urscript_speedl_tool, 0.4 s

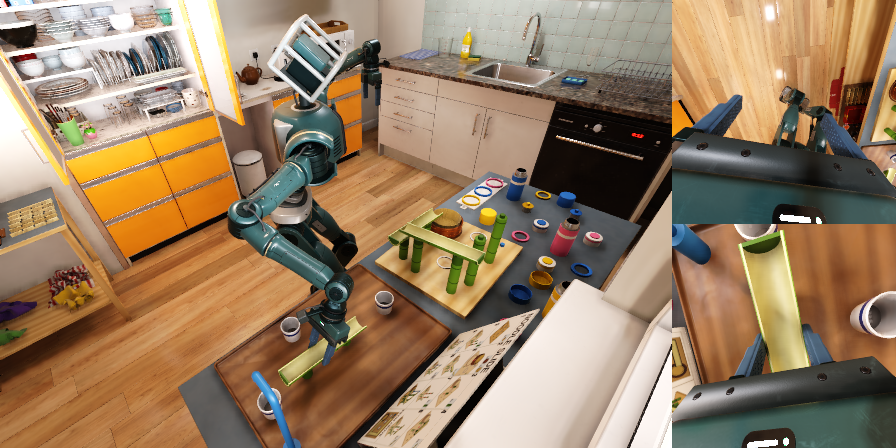R -97 824 495, -32 90 -28, -66 1 75, 49. L 130 508 1552, 1 100 0, 37 -1 -93, 110. Base. Camera 896, -4 62 79, 100 6 0

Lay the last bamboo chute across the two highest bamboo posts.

speedl(in_tool([-0.058, -0.016, -0.142, -0.24, 0.01, 0.49]), a=5) # right
rq_move(155) # right
speedl(in_tool([0.000, 0.000, 0.000, 0.00, 0.00, 0.00]), a=5) # left
rq_move(0) # left
set_base([0.000, 0.000, 0.000])
